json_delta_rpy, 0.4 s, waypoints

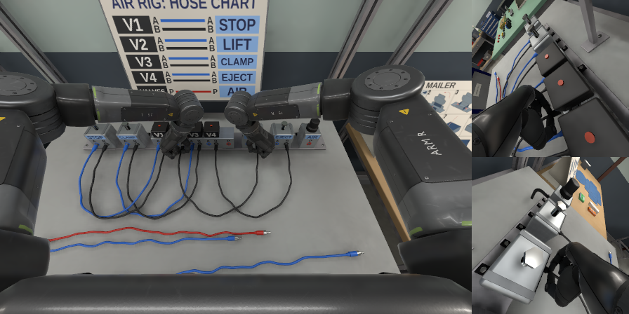R 460 -79 893, -3 18 -98, -6 -98 -17, 0, tips 15 38 106, 19 53 109, 7 45 62, -10 44 56, -23 42 50. L 456 200 893, -6 -18 -98, 9 -98 17, 0, tips 16 -37 107, 19 -53 108, 6 -45 62, -11 -44 56, -22 -42 51. Base. Head 0 54. Camera 68 1 1423, 58 0 -82, 0 -100 0

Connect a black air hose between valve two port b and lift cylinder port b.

{"right": {"position": {"x": -1.6, "y": 0.8, "z": -0.8}, "rotation": {"roll": 0.0, "pitch": 0.2, "yaw": 0.1}, "thumb": {"thumb_x": 6.1, "thumb_y": 23.7, "thumb_z": -16.0}, "index": {"index_x": 6.1, "index_y": -22.9, "index_z": -18.9}, "middle": {"middle_x": 0.0, "middle_y": 0.0, "middle_z": 0.1}, "ring": {"ring_x": -0.1, "ring_y": 0.0, "ring_z": 0.1}, "little": {"little_x": 0.3, "little_y": 0.0, "little_z": 0.0}}, "left": {"position": {"x": 10.3, "y": 0.2, "z": 1.8}, "rotation": {"roll": -0.1, "pitch": -0.5, "yaw": 0.1}, "thumb": {"thumb_x": 5.5, "thumb_y": -24.0, "thumb_z": -18.1}, "index": {"index_x": 5.1, "index_y": 22.4, "index_z": -18.2}, "middle": {"middle_x": 0.0, "middle_y": 0.0, "middle_z": 0.1}, "ring": {"ring_x": 0.0, "ring_y": 0.1, "ring_z": -0.6}, "little": {"little_x": -0.1, "little_y": 0.2, "little_z": 0.0}}, "head": {"pan": -0.1, "tilt": -0.1}}
